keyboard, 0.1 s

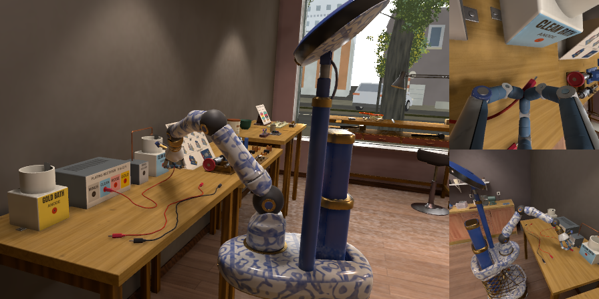R -226 442 1697, -9 76 64, 80 -33 51, 4, tips 0 -10 133, 8 5 131, -8 6 134. Base. Camera 1374, 1 20 98, 100 -4 0

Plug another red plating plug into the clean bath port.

> w6 q4 x2 index 1 1 0
